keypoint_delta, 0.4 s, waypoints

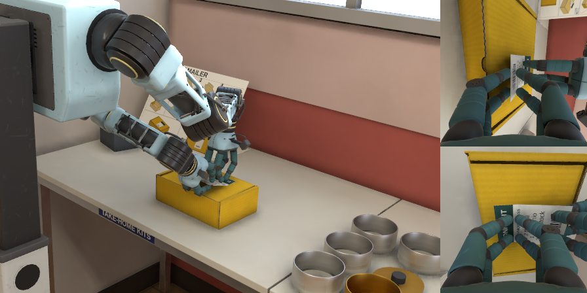R 33 645 1515, -6 100 -7, -67 -9 -74, 2, tips 19 -9 131, 19 10 131, -19 10 131, -19 -9 131. L -9 636 1451, 33 61 72, 42 -78 47, 5, tips 19 11 131, 19 -10 131, -19 -10 131, -19 12 131. Base. Camera 1520, 2 35 94, 100 -6 0

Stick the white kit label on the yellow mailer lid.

R501510499504500507491498493t500490503i500500500m500500500r500489504 L500501502506490505495509493t499505500i500491500m500495500r500503500 B500500500
